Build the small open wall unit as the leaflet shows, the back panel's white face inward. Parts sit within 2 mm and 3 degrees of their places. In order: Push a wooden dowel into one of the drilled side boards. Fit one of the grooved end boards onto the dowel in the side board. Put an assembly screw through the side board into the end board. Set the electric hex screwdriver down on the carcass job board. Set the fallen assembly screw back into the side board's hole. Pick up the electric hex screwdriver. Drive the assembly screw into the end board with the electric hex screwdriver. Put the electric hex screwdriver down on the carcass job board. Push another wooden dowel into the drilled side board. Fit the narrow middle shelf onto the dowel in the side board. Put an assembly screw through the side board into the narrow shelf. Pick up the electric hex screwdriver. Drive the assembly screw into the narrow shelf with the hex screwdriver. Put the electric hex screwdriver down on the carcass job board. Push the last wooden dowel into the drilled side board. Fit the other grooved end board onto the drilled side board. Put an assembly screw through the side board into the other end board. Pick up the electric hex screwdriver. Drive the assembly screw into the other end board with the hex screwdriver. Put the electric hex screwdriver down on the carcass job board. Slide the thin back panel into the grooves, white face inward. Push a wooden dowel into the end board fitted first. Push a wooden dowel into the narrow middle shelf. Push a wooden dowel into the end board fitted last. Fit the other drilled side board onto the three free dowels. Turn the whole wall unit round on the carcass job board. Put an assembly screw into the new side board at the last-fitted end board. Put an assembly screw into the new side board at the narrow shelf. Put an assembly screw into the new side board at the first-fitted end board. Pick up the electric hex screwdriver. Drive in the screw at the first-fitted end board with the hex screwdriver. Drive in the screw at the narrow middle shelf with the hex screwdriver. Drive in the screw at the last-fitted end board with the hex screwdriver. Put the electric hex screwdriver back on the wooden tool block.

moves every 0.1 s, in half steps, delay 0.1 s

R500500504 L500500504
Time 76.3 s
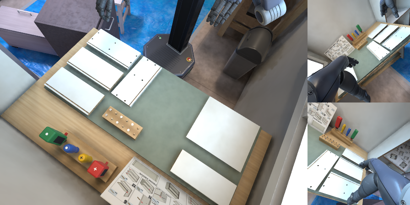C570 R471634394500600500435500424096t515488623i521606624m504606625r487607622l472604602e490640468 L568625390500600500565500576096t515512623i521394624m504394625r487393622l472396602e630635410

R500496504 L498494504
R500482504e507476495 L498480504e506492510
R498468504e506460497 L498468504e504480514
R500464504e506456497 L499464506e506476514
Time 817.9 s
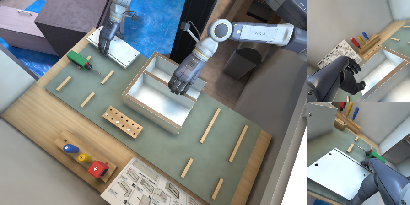C570 R457699400501599487441491420096t516480619i521612621m504610623r488610620l472604602e455628503 L530656326489599487564517575033t515477624i521429625m504429626r488428621l472426609e628601339

R499498502
hold
hold
hold
R499496502 L498494508500506500500
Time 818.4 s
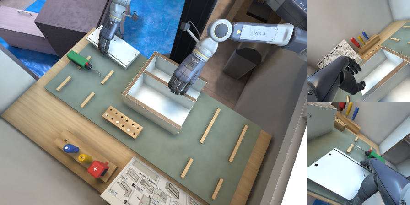C570 R457699400501599487441491420096t515479618i521611621m504610623r488610620l472604602e455628503 L530656326489599487564517575033t515477624i521429625m504429626r488428621l472426609e628601339

R499492502 L499484515501512498500
R499482502 L498472526501520498500
R500474500499500497500 L496460534499528497500
R502462496500504496500m501492502r500493502 L496454538499534497500e535440519
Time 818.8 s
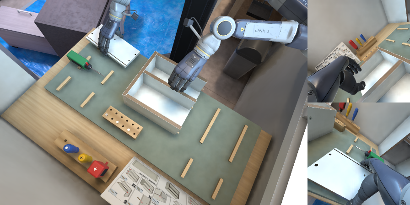C570 R458696400502599487440491420096t515479618i521611621m504610623r488610620l472604602e454626503 L530651330488599489572516567033t515477624i521429625m504429626r488428621l472426609e631595340

R505450491502506492500 L495452540501536498500
R509440487504506488500e463476467 L495450540502536496500
R510434485505508487500e460474461 L495450540502536496500e534470522
R510430485505510487500e462476460 L495450540501536498500e533500519
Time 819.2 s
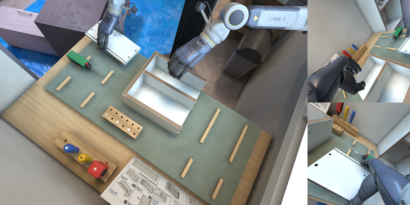C570 R460684398508599489436497423096t515479618i521611622m504610623r488610620l472604602e447620499 L529639339488599492588514545033t515477624i521429625m504429626r488428621l472426609e634583342

R511430483503510486500e464478456 L496452541501538498500e527502517
R512432481504510484500e464478452 L496452541502538496500e519510510
R512436481504510484500e467480447 L495454540502534496500e512534504
R514448478505512482500 L493462535501530498500e505536498
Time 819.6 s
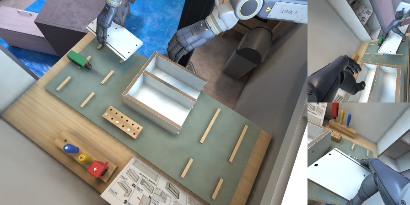C570 R463668393519598491430507428096t515479618i521611622m504610623r488610620l472604602e441614492 L528628347488599496598512518033t515477624i521429625m504429626r488428621l472426609e635584343

R517462473508514477500 L495472527501524498500
R519474467508516472500 L498484517501514498500
R524484463506518471500 L497494510501506498500
R527488462507520470500
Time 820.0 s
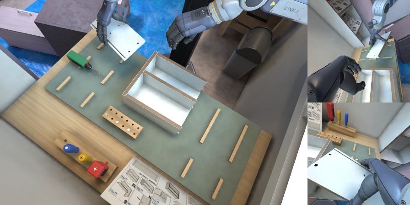C570 R469660387536593493425524438096t515479618i521611622m504610623r488610620l472604602e437615479 L528622352489599498599511503033t515477624i521429625m504429626r488428621l472426609e633586342

R524490463510520469500
R524490463509520471500e487504430
R526490464507520470500e492502433
R525490466507520470500t498508502m500491501r501492502
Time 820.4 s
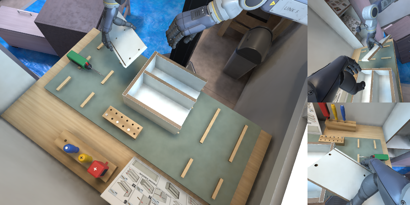C570 R476658378555583492425546452096t515479618i521611622m504610623r488610620l472604602e435617467 L528622352489599499599511503033t515477624i521429625m504429626r488428621l472426609e633586341

R525490466507520470500
R526490464509520471500
R526490464509520471500
R528490465507520470500
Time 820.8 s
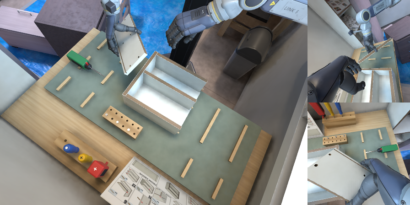C570 R482655370570571488430563465096t515479618i521611622m504609623r488609620l472604602e436620459 L528622352489599499599511503033t515477624i521429625m504429626r488428621l472426609e633586341

R528490465507520470500e507508452
R527490467507520470500e508504450
R527490467508520468500
R528490465508520468500
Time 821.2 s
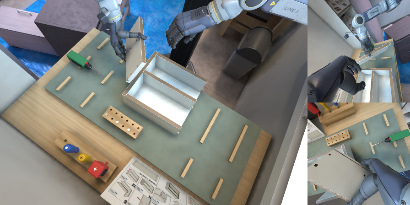C570 R490652360583551479445582482096t515479618i521611622m504609623r488609620l472604602e438624449 L528622352489599499599511503033t515477624i521429625m504429626r488428621l472426609e633586341

R529490466509520471500
R529490466509520471500
R528492467507520470500 L497500505
R527492469506520471500 L489502512500506500500
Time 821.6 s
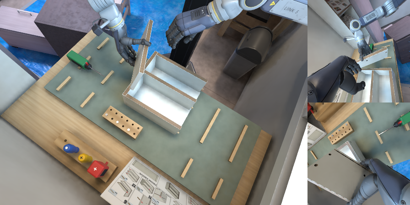C570 R497649351589533469464593495096t516479618i521611622m504609623r488609620l472604602e442629443 L528622352489599499599511503033t515477624i521429625m504429626r488428621l472426609e633585341

R526492473507518474500e514508469 L476502519500514500500
R518494478506514480500e510502473 L462504530501522498500
R509498487503508486500 L450504539500530496500
R505498496501504494500 L445504541499532497500
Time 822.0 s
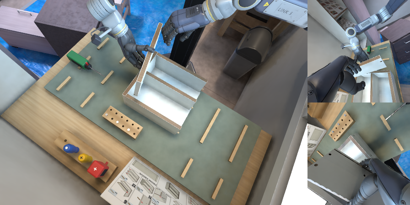C570 R502647344589519459481598504096t516479618i521611622m504609623r488609620l472604602e444631440 L522622356490599501599510490033t515477624i521429625m504429626r488428621l472426609e623587337

L448504538501530498500e452518484
L463504532501524498500e469514490
L477502522500516500500
L489502512
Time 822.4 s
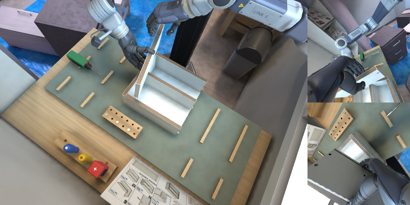C570 R503647344589518458483598504096t516479618i521611622m504609623r488609620l472604602e444631440 L512623363492600503595508470033t515477624i521429625m504429626r488428621l472426609e611588333

hold
hold
hold
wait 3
R499498506i499486504m501492501
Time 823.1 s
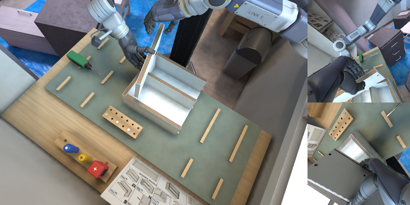C570 R503647344589518458482598504096t516479618i521611622m504609623r488609620l472604602e444631440 L511623364492600503595509469033t515477624i521429625m504429626r488428621l472426609e610589333

L499500506
R500500504
hold
L498502504
L498506504
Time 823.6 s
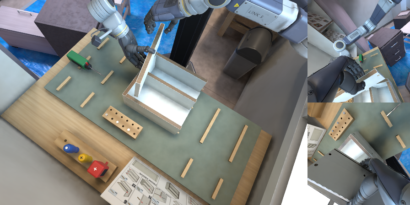C570 R503646344589518458482598504096t516479618i521611622m504609623r488609620l472604602e444631440 L511623364492600503595509469033t515477624i521429625m504429626r488428621l472426609e610588333

L497520505
L495536504498500499500
L495556506e517528502
L494570508e520534501
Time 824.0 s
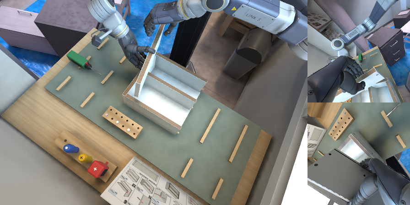C570 R503646344589518458482598504096t516479618i521611622m504609623r488609620l472604602e444631440 L511627364492600503595508469033t515477624i521429625m504429626r488428621l472426609e610591333

Re500494487 L493574505e517542502
L493572505e516544504
L495560506e518538505
L497546505e515526506
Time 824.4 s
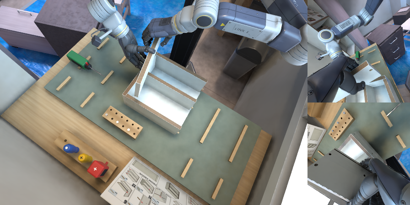C570 R503647344589518458482598504096t516479618i521611622m504609623r488609620l472604602e444631440 L510645364492600503595508469033t515477624i521429625m504429626r488428621l472426609e610599333

L497528505e518518505
L498514504
L498506504
L498504504
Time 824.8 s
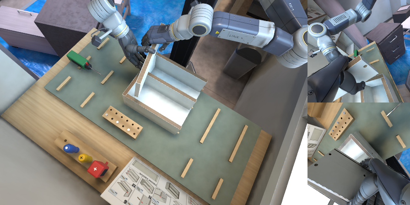C570 R503646344589518458482598504096t516479618i521611622m504609623r488609620l472604602e444631440 L509650364492600502595508469033t515477624i521429625m504429626r488428621l472426609e609601333

hold
hold
Lt500497500i500503500m500505499r500504500l500504500
Lt500496500i500504500m500506499r500505500l500505500
Li500504500r500505500l500505500
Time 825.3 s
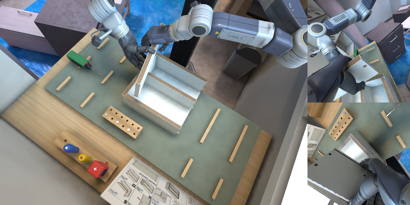C570 R503647344589518458482598504096t516479618i521611622m504609623r488609620l472604602e444631440 L509650364492600502595508469032t515477624i521430625m504430626r488429621l472427609e609601333

Lt500497500i500504500m500505500r500505500l500505500
Lt500497500i500504500r500505500l500506500
Lt500497500i500504500m500504500r500505500l500506500
Lt500497500i500504500m500505500r500505500l500506500
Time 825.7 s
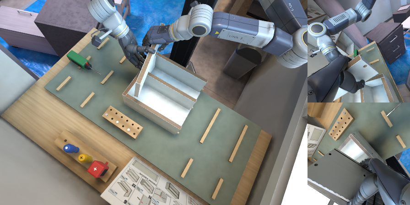C570 R503647344589518458482598504096t516479618i521611622m504609623r488609620l472604602e444631440 L509650364492600502595508469020t516472624i521436625m504438625r488437622l472436609e609601333

Lt499496500i500504500r500505500l500506500
Li500504500m500505500r500505500l500506500
Lt500501500i500505500m500499500r499500500l501506500
R498500504501500498500 Li500505500m500499500r500499500l501500499
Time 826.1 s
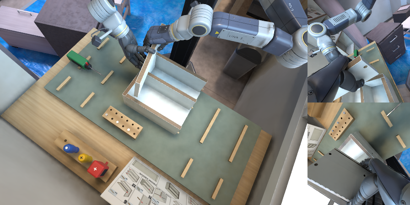C570 R503647344589518458482598504096t516479618i521611622m505609623r488609620l472604602e444631440 L509650365492600502595509469014t515470625i521441625m504442626r488442622l472442610e609601333

Li500505500
Lt501489498i500504499m500503499r500502499l500502499
Lt503470489i499512494m500508497r500504498l500501500
Lt506456477i498521488m501513494r501506498l501502500
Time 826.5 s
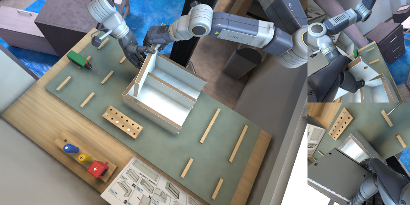C570 R503647344589517458483598504096t516479618i521611621m505609623r488609620l472604602e444631440 L509650364492600502595508469014t515471624i521444626m504441625r487441622l472442609e609601333

Lt506454474i498525487m501513494r501506498l501504499
Li498527486m501514493l501504499
hold
Li498527486
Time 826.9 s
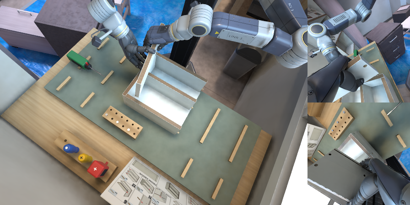C570 R503647344589517458483598504096t516479618i521611622m504609623r488609620l472604602e444631440 L509650365492600502594508468009t516467624i521443625m505442625r488442621l472443609e609601333

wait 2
Rt500505502i500493503m500496501r500496501
Rt499500500i500499500m500500501r500500501
Rt499498499i500501499m500501499r500501499l500501499
Rt502497498i500502498m500502498r500502498l500503498
Rt503496498i500503498m500503497r500503497l500504497 Ll502504499
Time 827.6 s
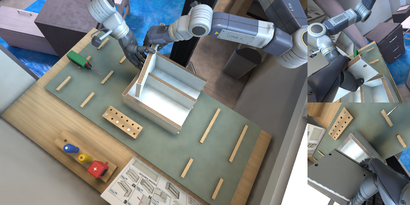C570 R503646344589517458483598504096t515477617i521613620m504612623r488612619l472604602e444631440 L509650365492600502594508468009t516467624i521443625m505443625r488443621l472443609e609601333

Rt497494496i500509493m500509493r500508494l500511491
Rt497496497i500508494m500510492r501507494l499512491
Rt498498498i500505496m500508493r500509494
Rt501500500m500502499r500504498 Lt503456474m500512494l499500500
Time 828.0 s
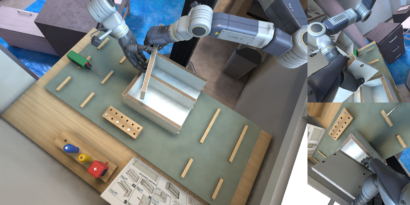C570 R503646344589517458483598504096t514472614i521621615m504620616r488619614l472615594e444631440 L509650365492600503595508469009t517467624i521443625m505444625r488444621l474446609e609602333

Rl500501499
Ri500499501m500498502
hold
hold
